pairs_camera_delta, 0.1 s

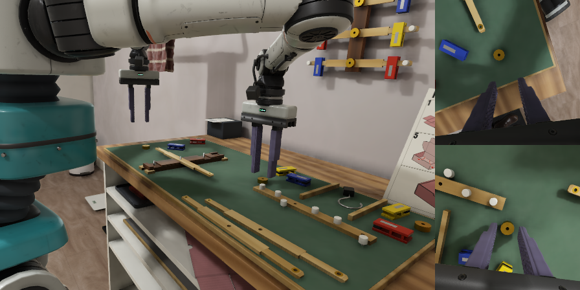R 115 62 755, -4 97 23, -72 -19 66, 38. L -274 -93 1061, -5 97 24, -92 5 -38, 38. Base. Camera 279, 4 -97 -23

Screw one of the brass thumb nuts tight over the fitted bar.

R: position x=+0 y=+18 z=+5 rotation rx=-0.1 ry=+1.5 rz=+0.3 | L: position x=+0 y=+0 z=+0 | base forward=+0 left=+0 turn_left=+0.0
